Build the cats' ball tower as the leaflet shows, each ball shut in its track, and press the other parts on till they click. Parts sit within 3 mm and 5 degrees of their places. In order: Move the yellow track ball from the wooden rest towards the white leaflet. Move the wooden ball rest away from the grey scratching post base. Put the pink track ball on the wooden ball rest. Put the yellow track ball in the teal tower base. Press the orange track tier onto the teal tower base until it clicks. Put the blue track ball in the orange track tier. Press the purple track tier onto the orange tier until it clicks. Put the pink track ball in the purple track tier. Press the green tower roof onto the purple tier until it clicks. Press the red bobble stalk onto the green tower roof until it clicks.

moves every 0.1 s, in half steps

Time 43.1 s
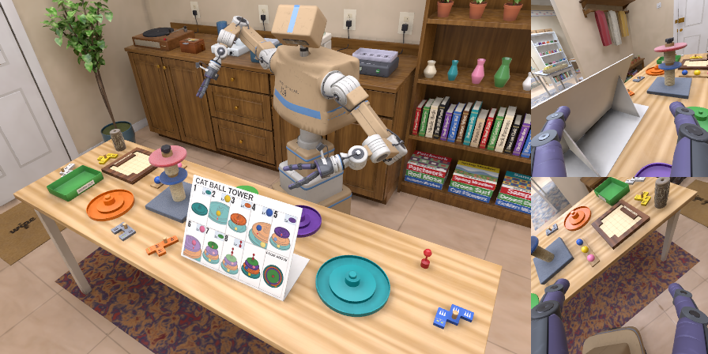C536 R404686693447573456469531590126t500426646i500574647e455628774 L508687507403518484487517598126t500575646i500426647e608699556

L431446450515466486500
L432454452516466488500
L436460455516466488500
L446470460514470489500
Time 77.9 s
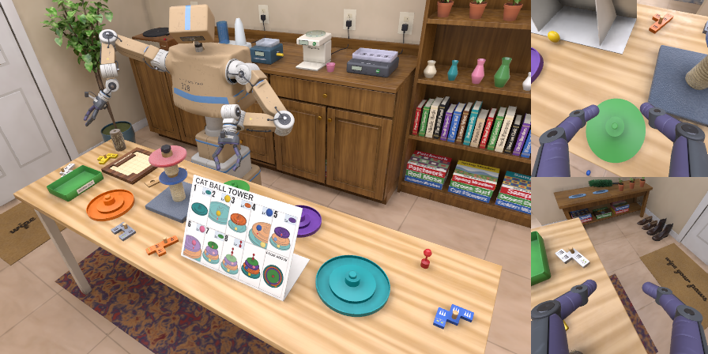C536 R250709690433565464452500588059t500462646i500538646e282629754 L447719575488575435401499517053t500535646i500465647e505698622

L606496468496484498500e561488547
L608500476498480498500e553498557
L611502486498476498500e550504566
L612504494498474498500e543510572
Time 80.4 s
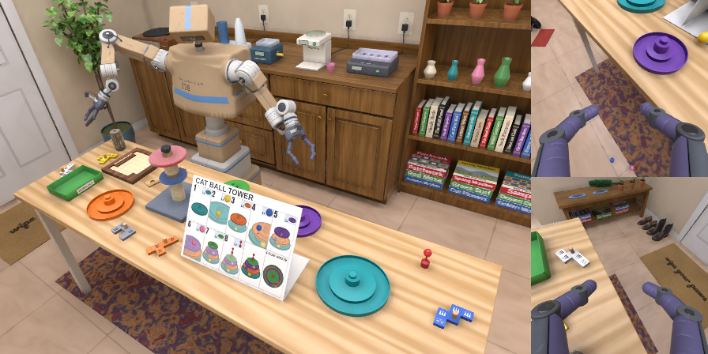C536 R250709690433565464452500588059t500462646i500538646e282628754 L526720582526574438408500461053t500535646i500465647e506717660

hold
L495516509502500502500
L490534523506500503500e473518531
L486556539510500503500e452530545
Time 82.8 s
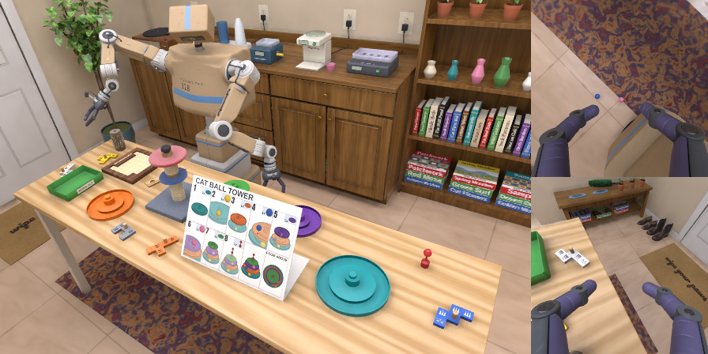C536 R250709690433565464452500588059t500462646i500538646e282628754 L488803626506596473403500477053t500535646i500465647e434704625

L442586521510508501500e481530556
L444586521510508501500e490530549
L442586521510508503500e498530546
L448576519510508503500
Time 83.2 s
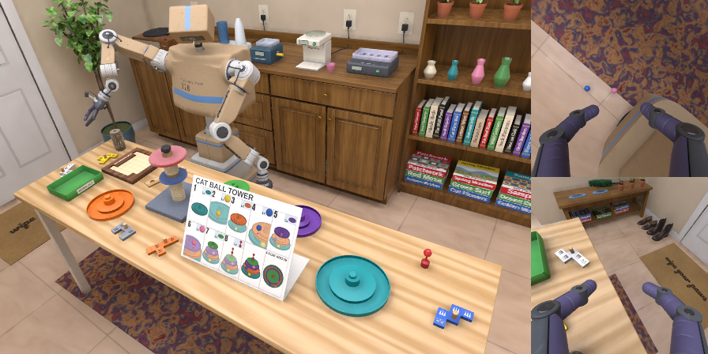C536 R250709690433565464452500588059t500462646i500538646e282629754 L476820631503598480401500483053t500535646i500465647e431710636

L463556513508506501500
L477536508506504501500
hold
L498506500
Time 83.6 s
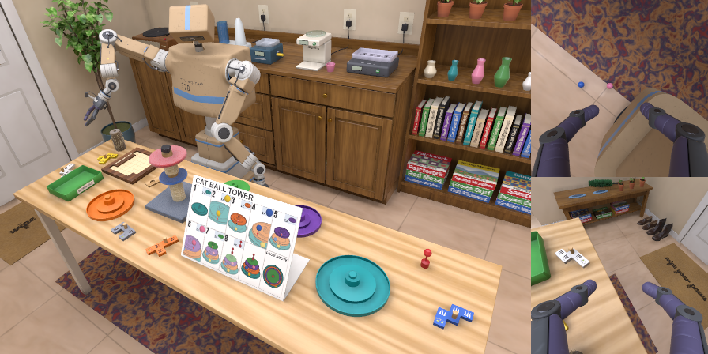C536 R250709690433565464452500588059t500462646i500538646e282628754 L472826633502599483401500485053t500535646i500465647e433713639

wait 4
L502504498
hold
hold
hold
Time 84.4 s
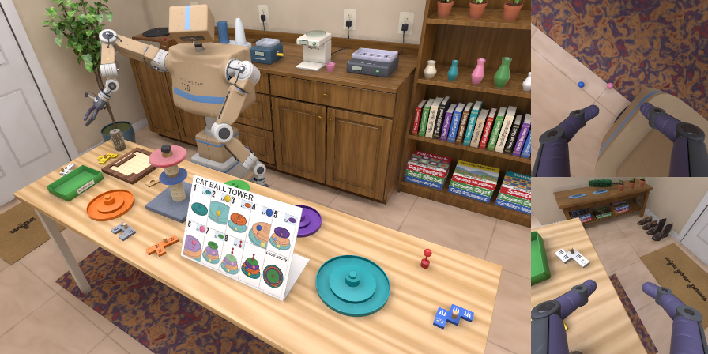C536 R250709690433565464452500588059t500462646i500538646e282628754 L472826633502599483401500485053t500535646i500465647e433713639

B498501498
B492504491
B483509482
B475513473
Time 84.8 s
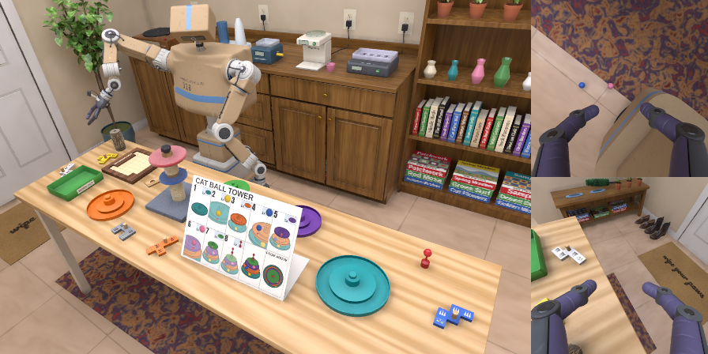C536 R252709696432565466455500589059t500462646i500538646e286628760 L473826633502599483401500488053t500535646i500465647e434713640

B467518464
B459523455
L506504497 B452527447
B447530441
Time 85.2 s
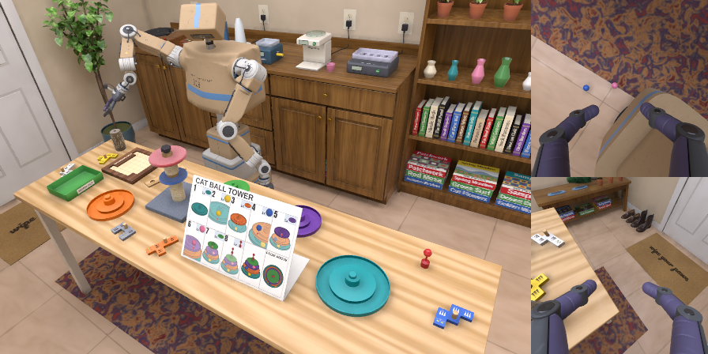C536 R267710723429565474466500594059t500462646i500538646e310627783 L479827635500599484400500500053t500535646i500465647e443713647

L505498503498500500500 B442533435
B439534433
B437535431
B437536431
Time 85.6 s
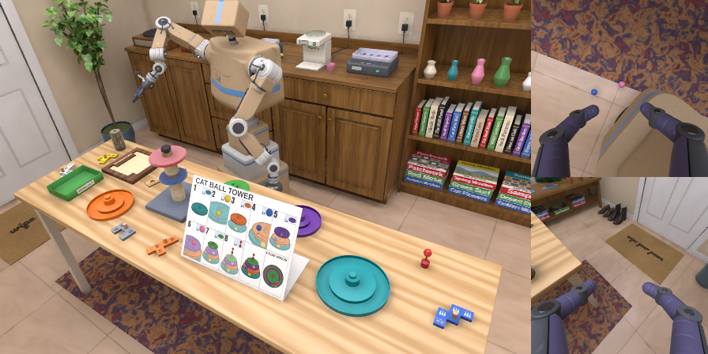C536 R298710764425565488484500599059t500462646i500538646e351629816 L489826637497598483402500519053t500535646i500465647e454713655

B437536431
B441534435
B444532439
B449529444
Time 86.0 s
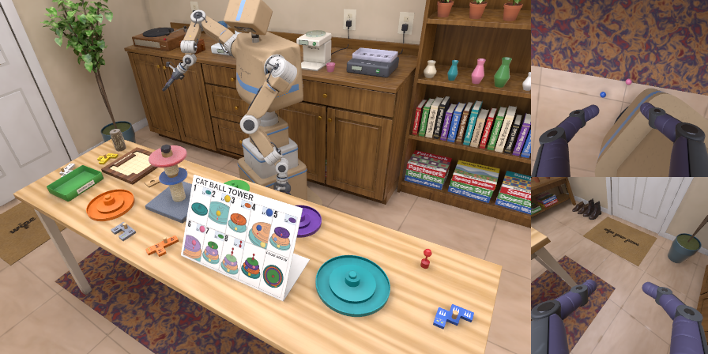C536 R336710797424565502503500600059t500462646i500538646e398629838 L500827636493598484407500537053t500535646i500465647e469713661

B456524452
B462521458
B470517467
B479511477
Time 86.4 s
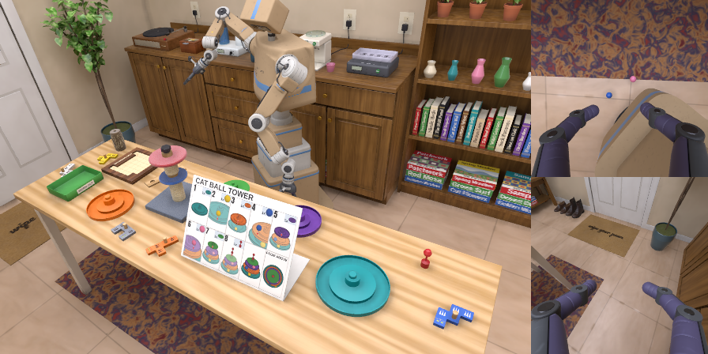C536 R361710813425565511515500599059t500462646i500538646e429629847 L505827634492598485412500548053t500535646i500465647e478713663

B488506487
hold
hold
hold
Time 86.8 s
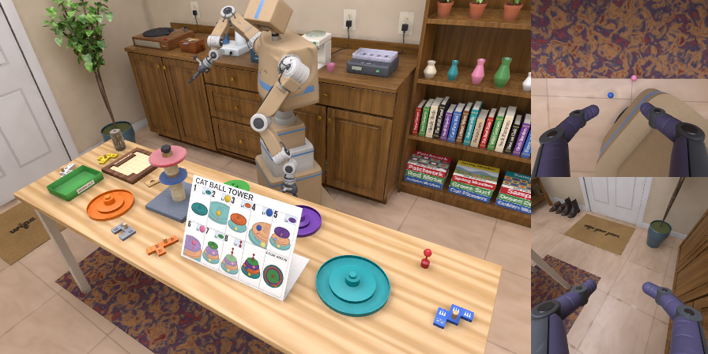C536 R368710817425565514518500598059t500462646i500538646e435629849 L507827634491599485414500550053t500535646i500465647e480713663

hold
hold
L484496504
L470496507e483486500
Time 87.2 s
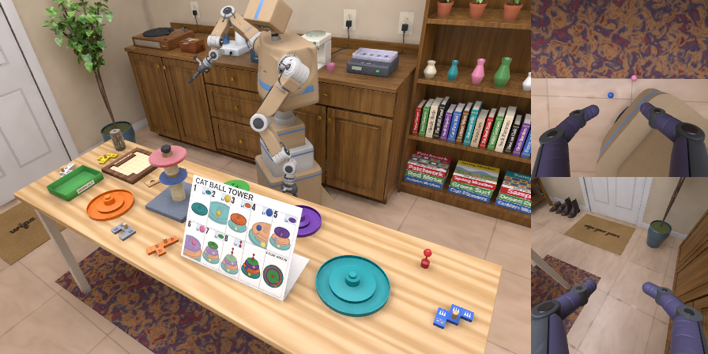C536 R368710817425565514518500598059t500462646i500538646e435629849 L506827634491598485414500550053t500535646i500465647e480713664

L476496507
L493498501
hold
hold
hold
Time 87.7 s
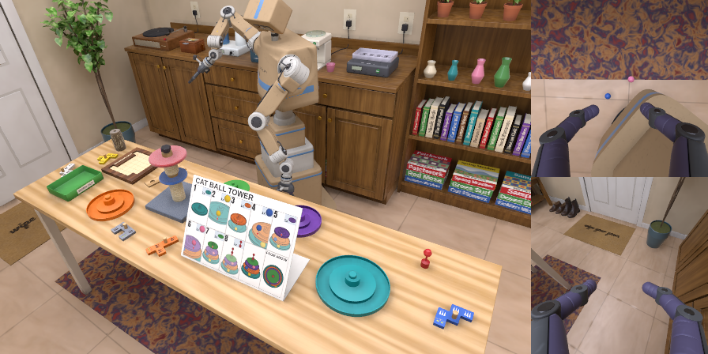C536 R368710817425565513518500598059t500462646i500538646e435629849 L502826635491598485414500550053t500535646i500465647e478711664

hold
hold
L503496500
L503494500
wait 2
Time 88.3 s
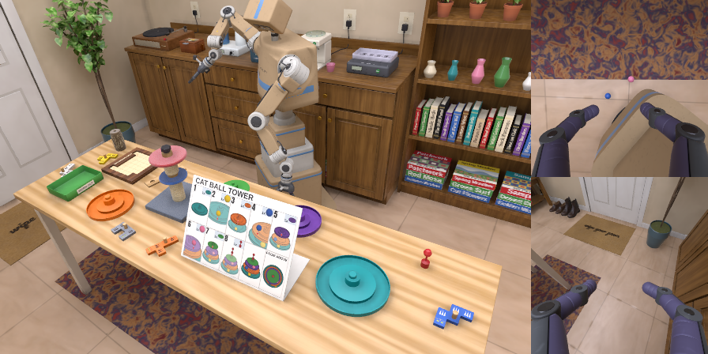C536 R368710817425565514518500598059t500462646i500538646e435629849 L503826635491598485414500550053t500535646i500465647e478711664

L486496503504500499500
L467494504509500494500
L442492506514500492500
L428490509520502489500
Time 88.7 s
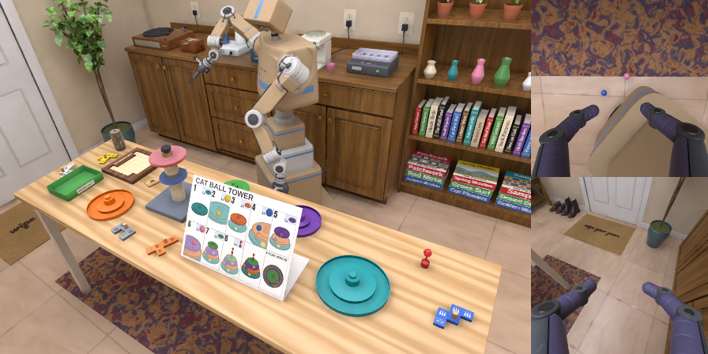C536 R368710817425565514518500598059t500462646i500538646e435629849 L496825636494599490414500550053t500535646i500465647e474708663

L435490507519502490500
L455492505513502493500e490488496
L474494502507500496500e496496501
Le499500501
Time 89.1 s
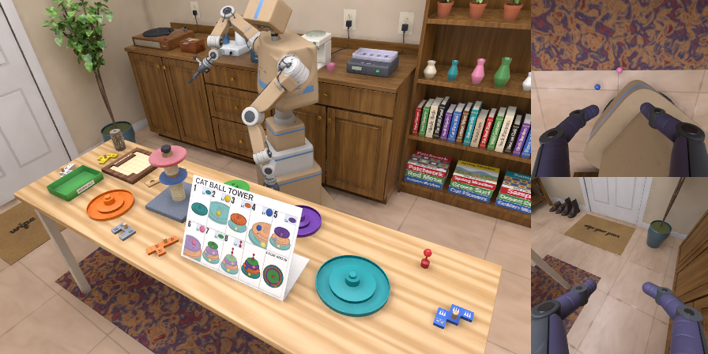C536 R368710817425565513518500598059t500462646i500538646e435629849 L486824638500600500414500551053t500535646i500465647e471705662

hold
hold
L501500499
R501500499 L501504499
R501508499e497510497 L501510499e501512499
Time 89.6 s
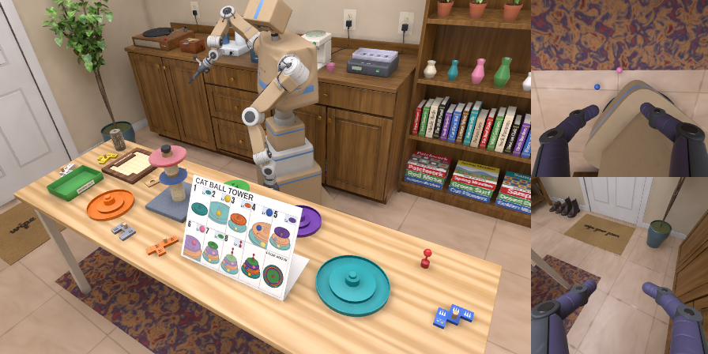C536 R368710817425565514518500598059t500462646i500538646e435629849 L486824638500600500414500551053t500535646i500465647e472705662

R503516500e497518497 L503518500e497522500
R503524500e497526497 L503524500e496530501
R503532500e497532497 L503532500e497536500
R503538497e494540497 L501540499e499542499
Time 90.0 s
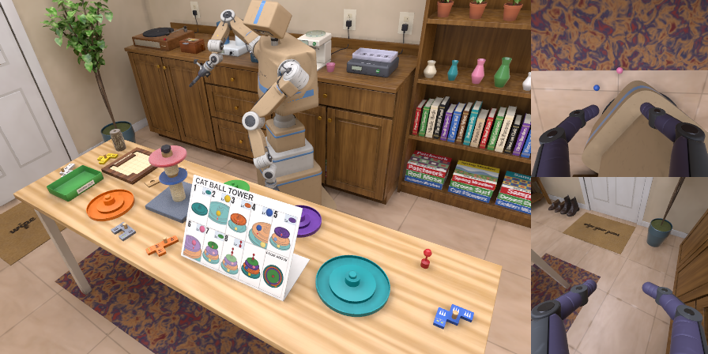C536 R368717817425565514518500598059t500462646i500538646e435634848 L486831638500600500414500551053t500535646i500465647e471711662

R503544497e494544497 L501546499e500548497
R501550499e493550498 L503552500e504552496
R503546500e494548500 L503550500e501550499
R503542500e496546499 L501544501e499546499
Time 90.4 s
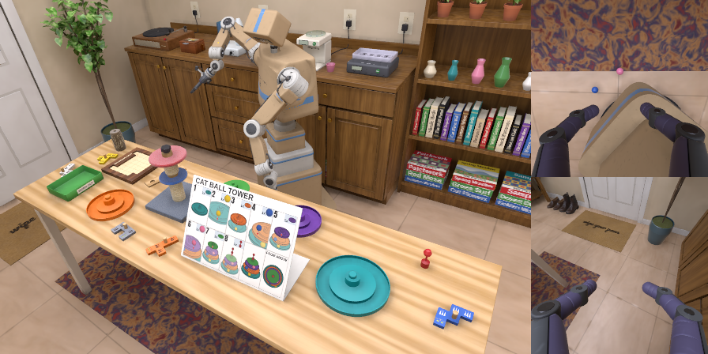C536 R368727817425565514518500598059t500462646i500538646e434644848 L486841638500600500414500551053t500535646i500465647e472721662

R504540499e496544499 L500540500e497544500
R503538500e497542500 L501538499e494542500
R503536500e497542500 L501538499e494542497
R503538500e497544500 L501540501e493542496
